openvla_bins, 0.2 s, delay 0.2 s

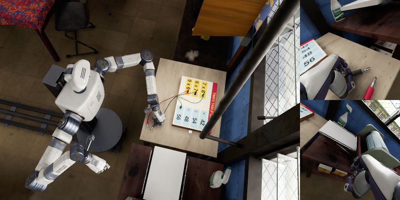R -280 375 1344, -3 40 92, 89 43 -16, 6, tips 17 32 107, 18 63 108, 6 43 74, -10 40 66, -21 39 60. L 47 183 1751, -24 61 75, -78 -58 22, 0, tips 18 -37 105, 20 -53 107, 6 -44 67, -9 -40 60, -21 -39 54. Base. Camera 1682, 3 -40 -92

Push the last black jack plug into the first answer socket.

128 128 128 128 128 128 18 128 128 128 128 128 128 128 128 128 128 128 128 128 128 128 128 125 121 128 128 128 0 128 128 128 128 128 128 128 127 128 127 127 127 128 127 128 128 128 128
